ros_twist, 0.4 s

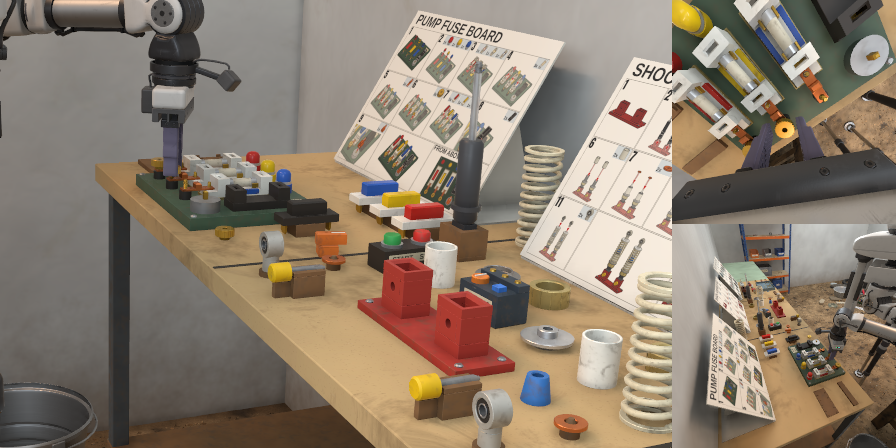R 564 -92 824, 0 0 -100, -87 -50 0, 33. Base. Camera -728 -1085 1208, 84 46 -28, 50 -87 6

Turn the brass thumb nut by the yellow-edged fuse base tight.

twist: {linear: {x: 0.001, y: 0.000, z: 0.004}, angular: {x: 0.00, y: 0.00, z: 2.22}}
gripper: {position: 0.033}
cmd_vel: {linear: {x: 0.000, y: 0.000}, angular: {z: 0.000}}
